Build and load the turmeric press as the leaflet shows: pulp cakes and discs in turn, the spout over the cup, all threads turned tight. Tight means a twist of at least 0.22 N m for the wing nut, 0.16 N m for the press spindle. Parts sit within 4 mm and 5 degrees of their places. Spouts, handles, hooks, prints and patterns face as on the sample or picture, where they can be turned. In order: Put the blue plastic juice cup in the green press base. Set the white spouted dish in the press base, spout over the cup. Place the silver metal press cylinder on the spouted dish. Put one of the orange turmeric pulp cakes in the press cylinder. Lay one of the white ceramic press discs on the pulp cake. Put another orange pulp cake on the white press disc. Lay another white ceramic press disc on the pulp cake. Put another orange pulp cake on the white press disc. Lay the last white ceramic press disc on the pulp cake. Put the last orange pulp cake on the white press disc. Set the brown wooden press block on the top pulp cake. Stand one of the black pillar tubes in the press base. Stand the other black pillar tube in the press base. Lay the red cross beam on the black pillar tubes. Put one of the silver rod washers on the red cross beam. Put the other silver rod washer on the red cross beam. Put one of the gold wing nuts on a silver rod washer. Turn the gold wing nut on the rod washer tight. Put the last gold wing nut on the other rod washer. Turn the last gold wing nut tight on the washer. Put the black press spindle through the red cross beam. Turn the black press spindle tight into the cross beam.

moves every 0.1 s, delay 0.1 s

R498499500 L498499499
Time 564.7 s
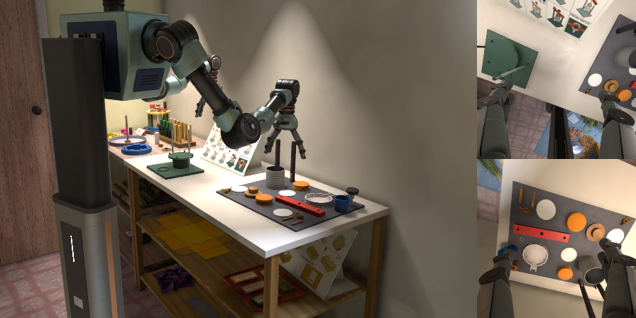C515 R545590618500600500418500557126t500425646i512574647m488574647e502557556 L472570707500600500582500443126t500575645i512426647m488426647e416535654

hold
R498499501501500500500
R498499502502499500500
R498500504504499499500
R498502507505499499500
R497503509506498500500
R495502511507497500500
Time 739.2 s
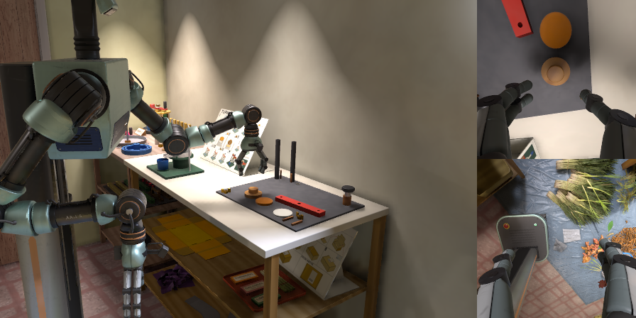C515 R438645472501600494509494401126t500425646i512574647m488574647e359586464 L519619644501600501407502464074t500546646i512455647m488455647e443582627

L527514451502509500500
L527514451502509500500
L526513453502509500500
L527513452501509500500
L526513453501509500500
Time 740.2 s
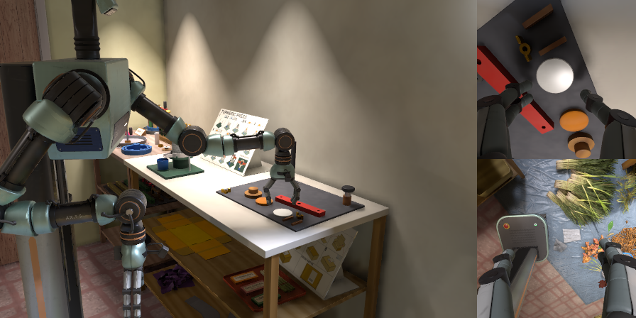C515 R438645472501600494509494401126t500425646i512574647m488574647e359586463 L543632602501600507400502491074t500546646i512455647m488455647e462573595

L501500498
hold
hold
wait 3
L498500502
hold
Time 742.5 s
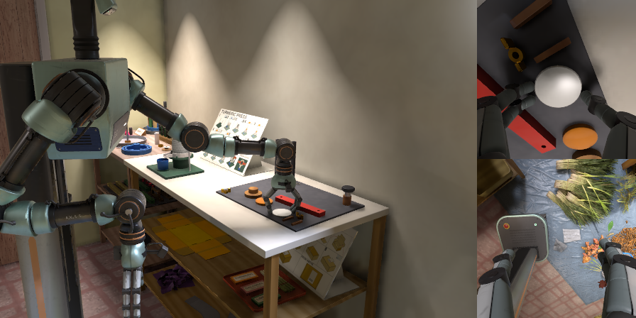C515 R438645472501600494509494401126t500425646i512574647m488574647e359586463 L543641601500600506400501492067t500545640i512462639m488462640e464570595

L500509500t500492495i500502498m500505493
L500509500t500496502i500499502m500505493
L500509500t500498505m500505496
Lm500504498
Lm500504499
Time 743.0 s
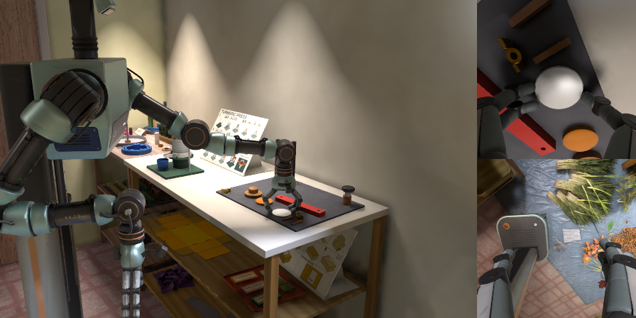C515 R437645472501600494509494401126t500425646i512574647m488574647e359586463 L543641601500600506400500492063t500545639i512461639m488469631e466568595

Lm500506499
hold
Lm500505500
Lm500505500
Lm500505500
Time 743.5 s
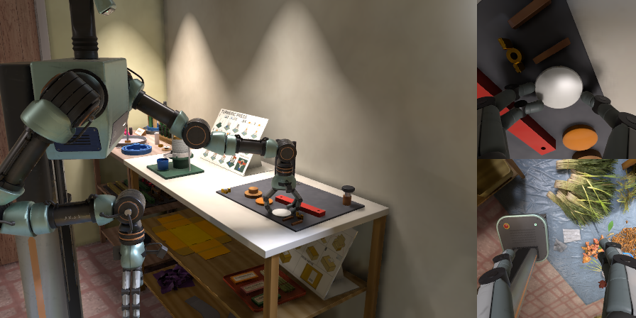C515 R437645472501600494509494401126t500425646i512574647m488574647e359586463 L543641601499600506400499492060t500545639i512461639m488476630e466567595

Lm500505500
Lm500505500
Lm500505500
Lm500505500
Lm500505500
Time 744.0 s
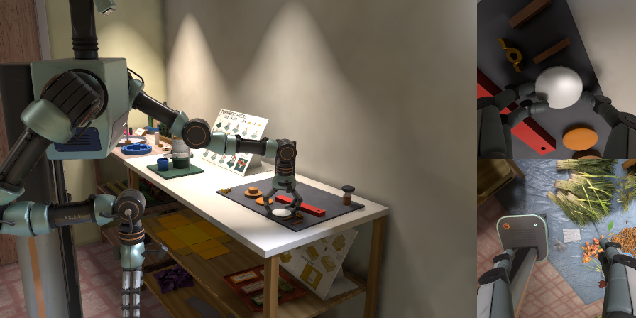C515 R437645472501600494509494401126t500425646i512574647m488574647e359586463 L543641601499600506400499492056t500546639i512461639m488483630e466567595

Lm500505500
Lm500505500
Lm500505500
Lm500505500
Lm500505500
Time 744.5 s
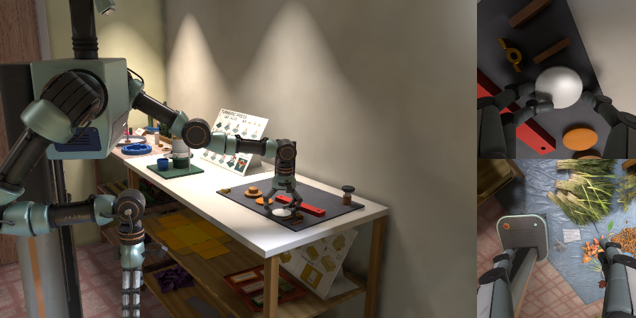C515 R437645472501600494509494401126t500425646i512574647m488574647e359586463 L543641601499600506400499492053t500546639i512461639m488491630e466567595

Lm500505500
Lt500488499i500503500m500501499
Lt500485493i500504500m500500499
Lt500484492i500505498m500500499
Li500505499
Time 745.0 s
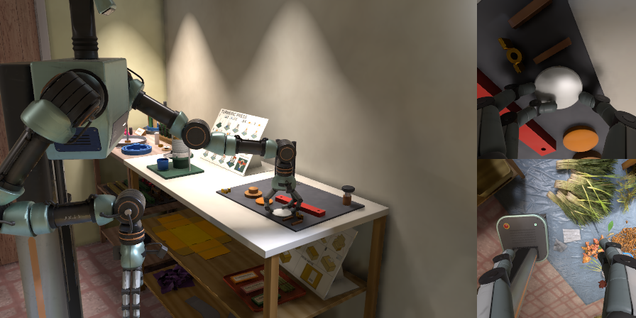C515 R437645472501600494509494401126t500425646i512574647m488574647e359586463 L543642601500600506400501492046t500540636i512462638m488494630e466568595

Lt500491496
hold
hold
hold
L499505500
hold
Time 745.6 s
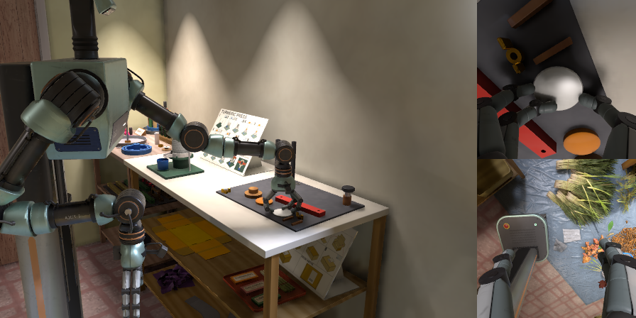C515 R437645472501600494509494401126t500425646i512574647m488574647e359586463 L543642601502600506400503492046t500540633i512462636m488494630e464570595

L498503500
hold
L498502500i500505501
hold
L498501500t500492499
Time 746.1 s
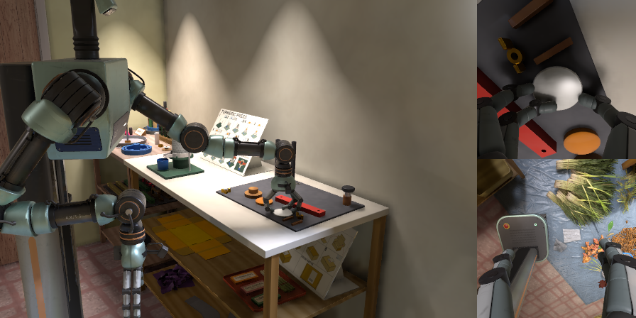C515 R438645472501600494509494401126t500425646i512574647m488574647e359586463 L543642601502600506400503492045t500540633i512461637m488494630e464571595

Li500507500
L498500500
hold
L499499500
hold
L499498500
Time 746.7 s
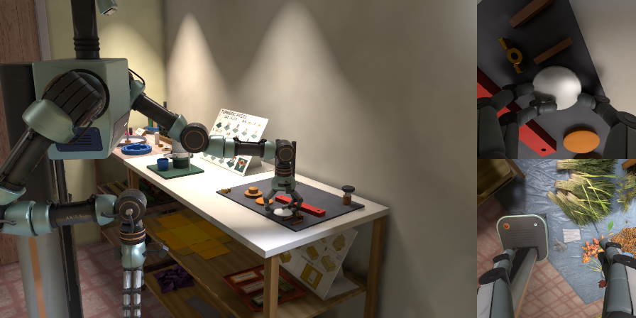C515 R438645472501600494509494401126t500425646i512574647m488574647e359586463 L543642601501600506400502492045t500538634i512460637m488494630e464571595

L498498500
L498497500
L498497500
L499496500t500493497m500501499
L499492500
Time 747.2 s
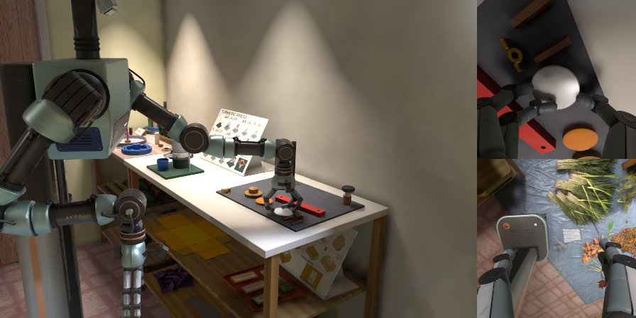C515 R438645472501600494509494401126t500425646i512574647m488574647e359586463 L543641601501600506400501492043t500536633i512459638m488494629e464571595

L499487500
L499486500t500493498i500511499m500502500
L499487500
L499491500t500492498i500513498m500502499
L499495500
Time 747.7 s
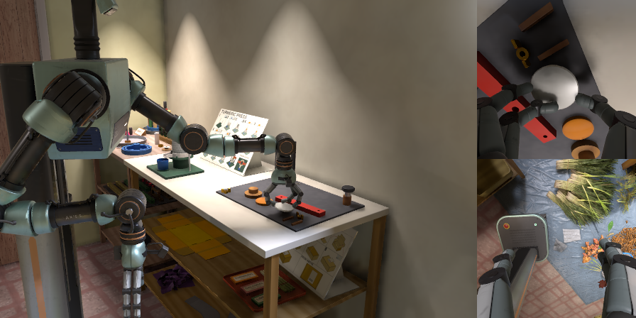C515 R438645472501600494509494401126t500425646i512574647m488574647e359586463 L543635601501600506400501492041t500535633i512458639m488496629e463572595

Lt500491498i500514497m500502499
hold
hold
L496497505
L492496511
L486494522
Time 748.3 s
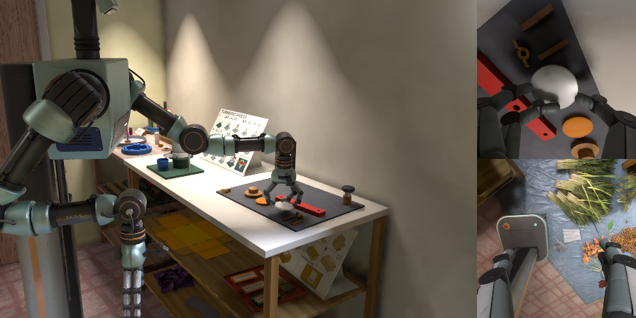C515 R438645472501600494509494401126t500425646i512574647m488574647e359586463 L542634603501600507400501492040t500535633i512458639m488498628e462574596

L481491531500500499500
L476489540
L473488544
L472487547500499499500
L472487547
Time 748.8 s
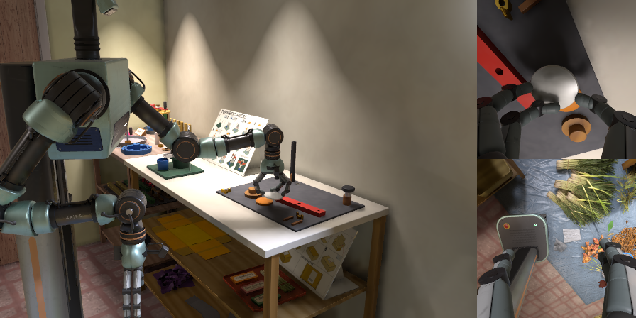C515 R438645472501600494509494401126t500425646i512574647m488574647e359586463 L533630620502600507400502492040t500535633i512458639m488498628e453582606

L472487548
L472487547500500500500
L472487546
L471487547501500499500
L471487547
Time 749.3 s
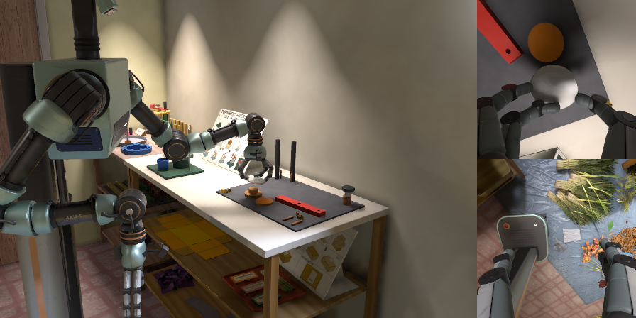C515 R438645472501600494509494401126t500425646i512574647m488574647e359586463 L517623647503600507400504491040t500535633i512458639m488498628e438584631

L471486547
L473486546
L473487546500500499500
L471487547
L471486547
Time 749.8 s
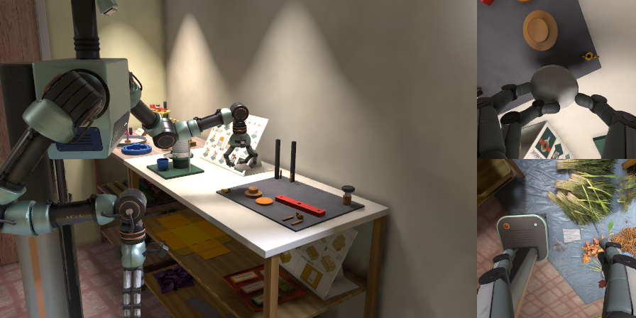C515 R438645472501600494509494401126t500425646i512574647m488574647e359586463 L504617671505600507401505491040t500535633i512458639m488498628e426577648

L471486546501500499500
L472487544
L475488540t500492498i500515496
L479489534
L485492524500500499500
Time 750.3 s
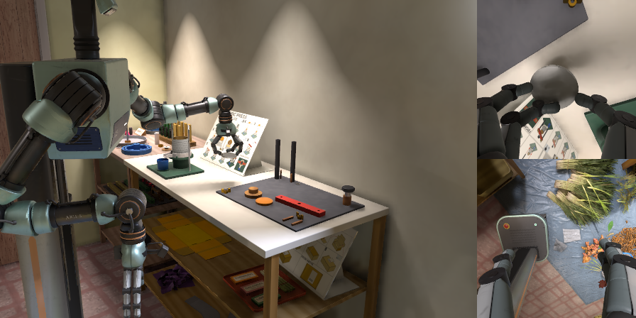C515 R438645472501600494509494401126t500425646i512574647m488574647e359586463 L488610697506600508401506491040t500535633i512458638m488498628e410559665

L490494514
L495496506
hold
hold
hold
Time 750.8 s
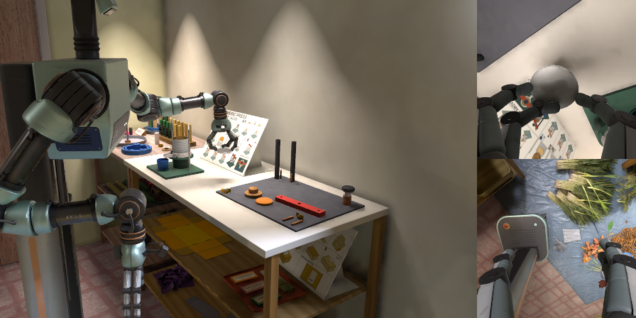C515 R438645472501600494509494401126t500425646i512574647m488574647e359586463 L485609703507599508401507491040t500535633i512458638m488498628e408556667

hold
L499499498
L500499497
hold
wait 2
B500500505
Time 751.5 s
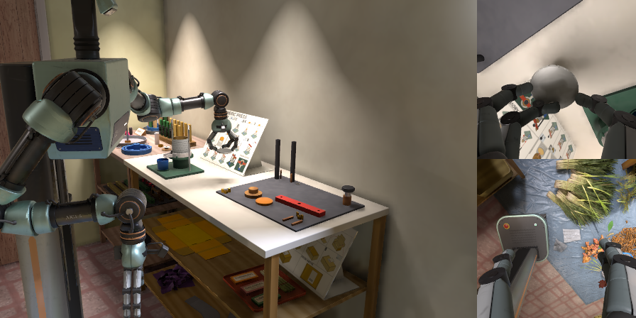C515 R438645472501600494509494401126t500425646i512574647m488574647e359586463 L485609702507599508401507491040t500535633i512458638m488498628e408557667

B500500519
B500500537
L498498499 B500500549
B500500550
B500500540
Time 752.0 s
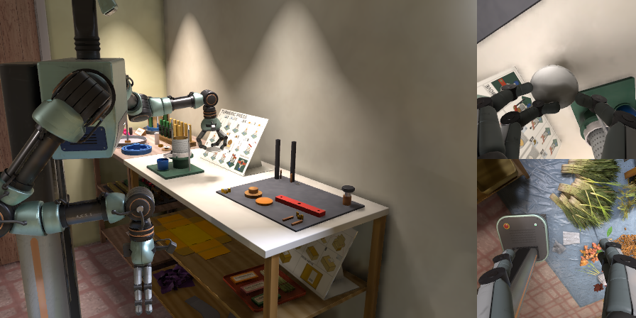C515 R445645479501600494521494402126t500425646i512574647m488574647e368586460 L465609713505599508402507480040t500535633i512458638m488498628e390556669

B500500521
hold
hold
hold
hold
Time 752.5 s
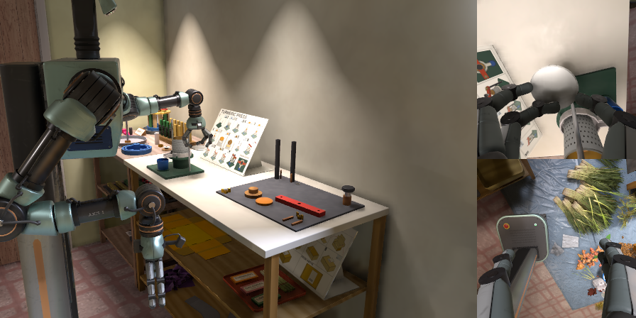C515 R448645482502600494526494404126t500425646i512574647m488574647e371586460 L455609717505599509404507475040t500535633i512458638m488498628e385556669

hold
L499493499
L499486499
L498475501
L496465502
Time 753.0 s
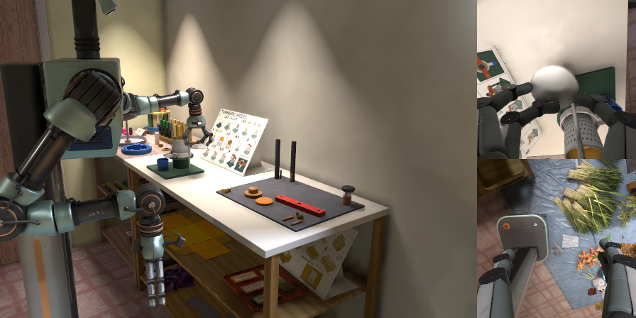C515 R447645482502600494526494404126t500425646i512574647m488574647e371586460 L455605717505599509404507475040t500535633i512458638m488498628e385554670

L495455503
L493449505
L490452510500500499500
L485461516
L475477526
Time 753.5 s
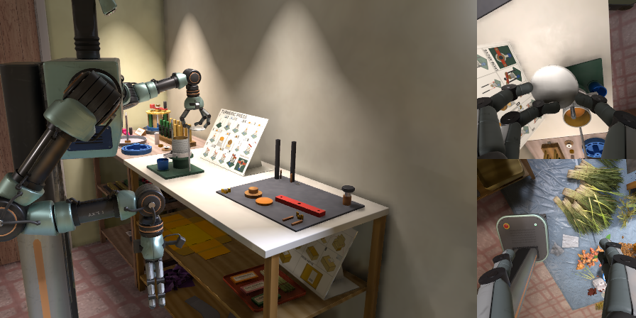C515 R447645482502600494526494404126t500425646i512574647m488574647e371586460 L452582721506599509404508475040t500535633i512458638m488498628e384542673

L467491535501499500500
L464502538
L466507537
L473521529
L480536522501500500500
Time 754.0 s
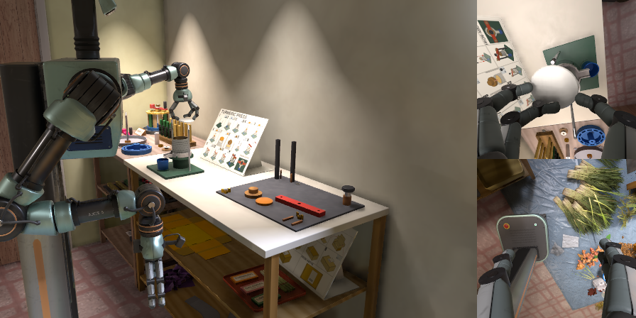C515 R447645482502600494526494404126t500425646i512574647m488574647e371586460 L435581740506599509404509474040t500535633i512458638m488498628e382537674

L486540515
L490534510
L494524504
L498513501
L499505499
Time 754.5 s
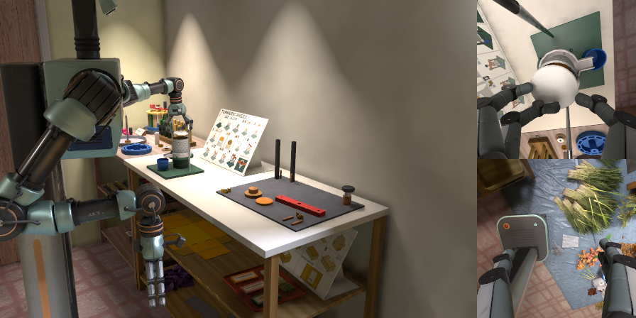C515 R447645482502600494526494404126t500425646i512574647m488574647e371586460 L429599747506599510404509474040t500535633i512458638m488498628e384544673

L500501498
hold
hold
L498502499499500498500
L498505500498500496500
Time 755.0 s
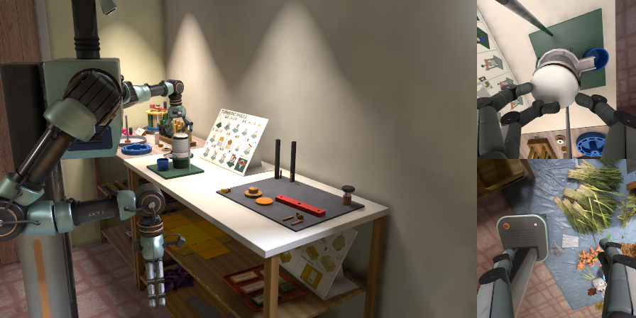C515 R447645482502600494526494404126t500425646i512574647m488574647e371586460 L429601747507599509404510474040t500535633i512458638m488498628e384544673

L498506500
L499506499499500498500
hold
hold
L500500499
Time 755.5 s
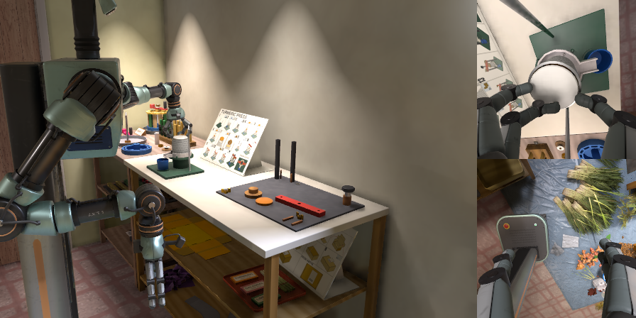C515 R447645482502600494526494404126t500425646i512574647m488574647e371586460 L429603747510599508404512474040t500535633i512458638m488498628e385545673

hold
hold
L500497499t500495499i500512497
L500495499t500498500i500504499
L500492499t500501501i500499501m500499500
L499489499t500502503i500497503m500498500
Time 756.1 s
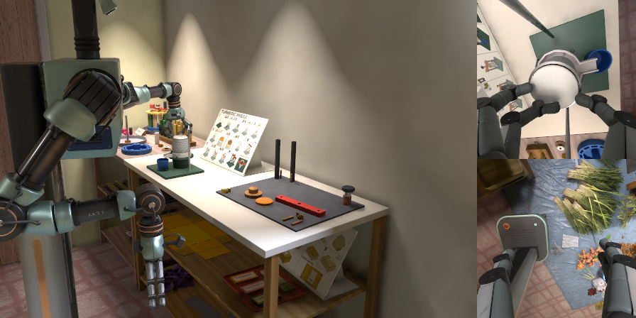C515 R447645482502600494526494404126t500425646i512574647m488574647e371586460 L429603747510599507404512474040t500535633i512458638m488498628e384544673

L499485499t500504504i500495506m500493500
L499482499t500511511i500493506m500479502
L500481499t500516510i500490505m500466516
L499485498t500510506i500492503m500464518
L499491498t500503502i500497502m500477513
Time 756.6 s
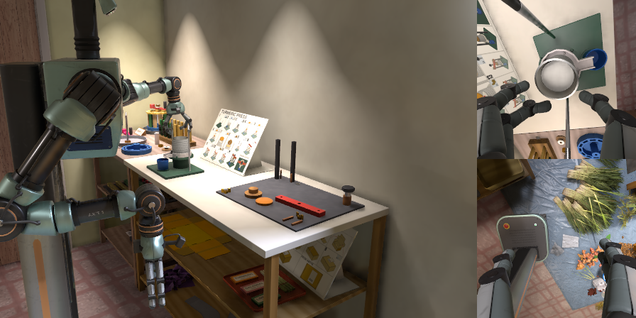C515 R447645482502600494526494404126t500425646i512574647m488574647e371586460 L429596747510599508404512474064t500546644i512450645m488480633e384542674

Lt500498501i500503501m500487505
Lt500499500i500506501m500494502
Lt500498499i500506500m500496501
Lm500498500
hold
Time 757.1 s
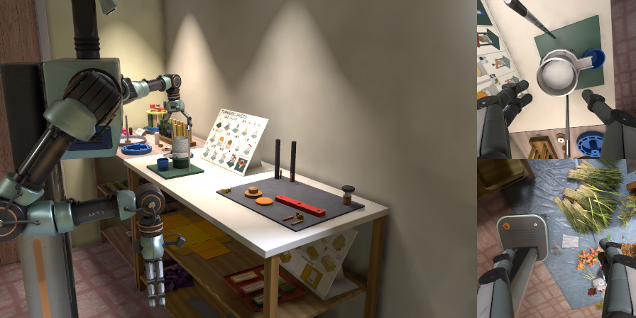C515 R447645482502600494526494404126t500425646i512574647m488574647e371586460 L429594747510599507404512474079t500548646i512452647m488453647e383541674

Lt500505501i500497501m500495501
Lt500512503i500488502m500486502
Lt500521501i500480501m500480501
Lt500522498i500481499m500481499
Lt500514498i500486498m500486498
Lt500507499
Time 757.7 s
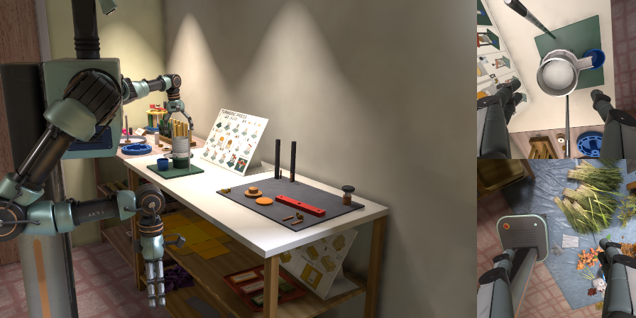C515 R447645482502600494526494404126t500425646i512574647m488574647e371586460 L429594747510599507404512474122t500570646i512432648m488432648e383541674

Lt500503499
Lt500501500
L500498498t500495500i500505500m500505500
L504496496500502500500t500488500i500512500m500512500
L508492493500505500500i500512500m500511500
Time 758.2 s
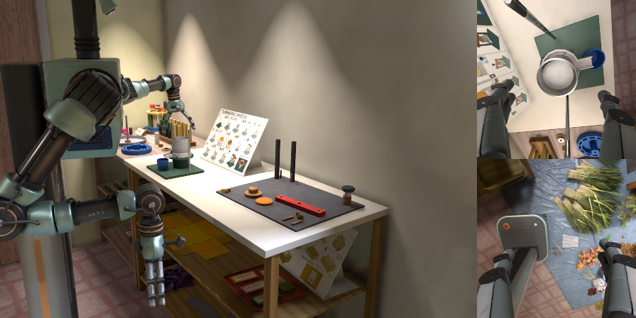C515 R447645482502600494526494404126t500425646i512574647m488574647e371586460 L429593747510599507404512474125t500572646i512430647m488430647e383541674

L516487488501509500500t500490499i500511499m500510499
L523482482501512501500t500493500i500511500m500510500
L531478477501516501500t500494500i500511500m500511500
L536475474501518501500t500495500i500506500m500505500
L537474473500519501500t500494500i500504500m500504500
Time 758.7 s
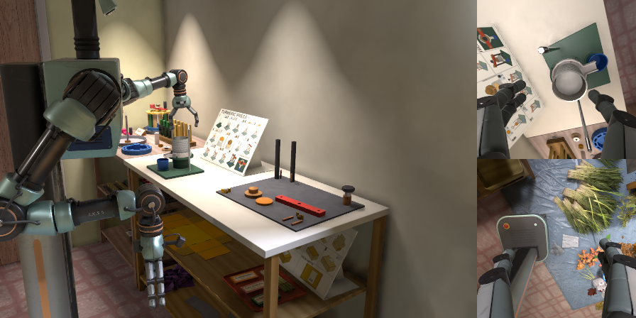C515 R447645482502600494526494404126t500425646i512574647m488574647e371586460 L441585739511599507401511495093t500557646i512448647m488447647e387543673

L538476472500519501500t500499500i500501500m500501500
L538483471501519501500t500496501i500508500m500507500
L539490468501519501500t500499500i500501500m500502500
L538498466500519501500i500501500
L536506466500519501500t500490499i500505500m500507500
